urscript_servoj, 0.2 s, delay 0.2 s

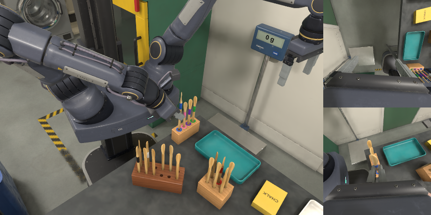R joints 8 29 45 118 -11 27 -46, 363 62 118, 6 64 -77, 100 -8 1, 7. L joints 6 23 -7 62 -17 90 -13, 499 390 233, 0 0 -100, 0 -100 0, 110. Torso joints 417. Camera 834 -291 666, -64 39 -66, 52 85 0
servoj([0.1373, 0.5024, 0.7799, 2.0608, -0.1857, 0.4775, -0.8103]) # right
rq_move(240) # right
servoj([0.0991, 0.4066, -0.1237, 1.0834, -0.2931, 1.5778, -0.2241]) # left
rq_move(0) # left
set_torso([0.417])

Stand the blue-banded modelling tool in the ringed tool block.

servoj([0.1322, 0.5178, 0.7640, 2.0719, -0.1979, 0.4525, -0.8113]) # right
rq_move(255) # right
